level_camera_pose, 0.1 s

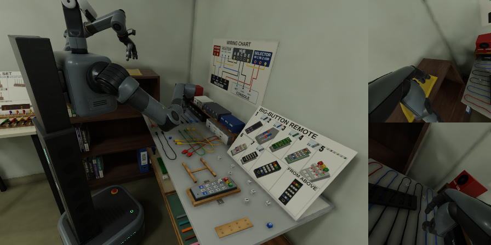R 29 478 1186, -3 100 7, -6 -7 100, 8, tips 16 29 124, 25 64 125, 6 44 75, -13 40 66. L -342 145 1224, 0 100 0, -15 0 -99, 96, tips 17 13 122, 29 -106 123, 6 -107 125, -18 -107 121. Camera 555, 3 44 90, 100 -6 0
R507619547497600507494493600008t500500500i500500500m500500500r500500500 L414536556500600500485500401096t500500500i500500500m500500500r500500500

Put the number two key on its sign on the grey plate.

R505619559497600507483493598008
